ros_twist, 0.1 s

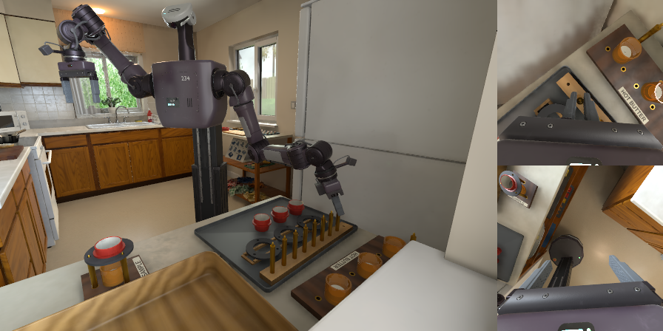R 374 -238 459, 0 0 -100, 0 -100 0, 110. L 265 643 96, -6 38 -92, 98 18 0, 13. Base. Camera 1059 557 452, -93 -27 -26, -27 96 -1

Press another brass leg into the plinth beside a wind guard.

right_twist: {linear: {x: 0.000, y: 0.000, z: 0.000}, angular: {x: 0.00, y: 0.00, z: 0.00}}
right_gripper: {position: 0.110}
left_twist: {linear: {x: 0.000, y: 0.000, z: 0.000}, angular: {x: 0.00, y: 0.00, z: 0.00}}
left_gripper: {position: 0.000}
cmd_vel: {linear: {x: 0.000, y: 0.000}, angular: {z: 0.00}}
